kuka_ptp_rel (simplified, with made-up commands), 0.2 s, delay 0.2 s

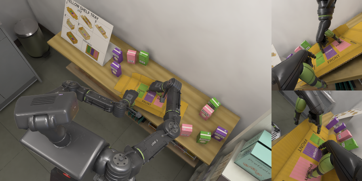R joints 61 20 -67 44 99 -67 -78, 572 -125 814, 1 -2 -100, 2 100 -2, 63, tips 14 -5 125, 11 102 124, 6 44 63, -10 41 57, -22 42 51. L joints 50 10 -88 97 -4 -90 90, 475 -39 841, 29 3 -96, -95 -5 -30, 62, tips 15 6 124, 15 -99 125, 6 -43 74, -10 -40 66, -21 -39 59. Torso joints 458. Base. Camera -56 -364 2116, 41 24 -88, 49 -87 -1

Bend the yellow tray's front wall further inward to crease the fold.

R: PTP_REL {A1 0.00, A2 -0.02, A3 0.01, A4 -0.06, A5 0.01, A6 0.00, A7 -0.04}
R: GRIP(47.8)
R: SET_thumb({thumb_x -0.1, thumb_y -1.0, thumb_z 0.0})
R: SET_index({index_x 0.0, index_y 1.0, index_z 0.0})
L: PTP_REL {A1 2.25, A2 1.06, A3 -0.39, A4 -0.52, A5 0.90, A6 2.21, A7 -0.16}
L: GRIP(61.9)
